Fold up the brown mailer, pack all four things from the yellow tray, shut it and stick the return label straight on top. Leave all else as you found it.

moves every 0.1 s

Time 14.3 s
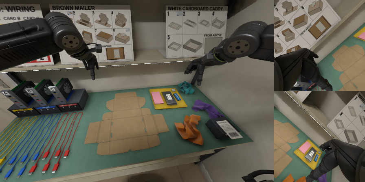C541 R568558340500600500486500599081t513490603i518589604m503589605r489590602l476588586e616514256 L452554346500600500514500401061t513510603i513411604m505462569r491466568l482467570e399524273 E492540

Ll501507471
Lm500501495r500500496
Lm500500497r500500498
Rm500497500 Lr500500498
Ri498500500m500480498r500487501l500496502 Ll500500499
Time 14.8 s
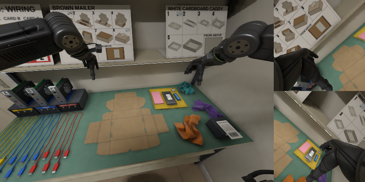C541 R568558340500600500486500599081t513490603i518589604m503589605r489590602l476588586e616514256 L452554346500600500514500401061t513511603i513411604m505463563r491467558l482468551e399524273 E492540

Ri496500500m501457483r500463494l502476506 Lr500500498
Ri496500500m502453463r502447471l505451493
Ri497500500m501470463r502459456l506450469
Rm501489477r502483463l504471462
Rr501497483l501493471
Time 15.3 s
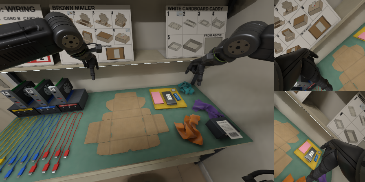C541 R568558340500600500486500599061t513489603i513589604m505537566r491534560l482532558e616514256 L452554346500600500514500401061t513511603i513411604m505463563r491467556l482468550e399524273 E492540

Rm500499495
R499500499t500501500i500499500r500499496l500501495 L499500499t500498500i500501500
R497507501505497502500t500507501i500494501r500500496 L497509499498505500500t500493501i500507501e499500499
R493516503511493506500t500510499i500489496 L494522501494510500500t500490499i500511496e497500497
R489523504516489509500t500513494i500485489 L491531501492515500500t500488494i500515489e496500496
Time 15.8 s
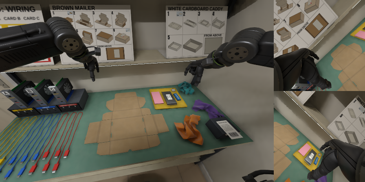C541 R567561342496600507481493598047t513498604i513579603m505536562r492534556l482533550e618517256 L451558346500600496508496400047t513502604i513422603m505463563r491467556l482468550e399524272 E492540

R488527505518487510500t500513487i500487487 L490536502491517500500t500487487i500513487e497500497
R487528506519487510500t500510488i500496493 L490536502491518500500t500490488i500504493e498505501
R487529506519487510500t500503493i500497496 L490537502490518501500t500497493i500503496e498512505
R487529506519487510500t500502498i500501500e515562500 L490538502491518500500t500498498i500499500e497519508
R486529507519487510500t500503501i501494498e509549498 L489539502492518500500t500497501i501506498m500500499r500500499e496522508
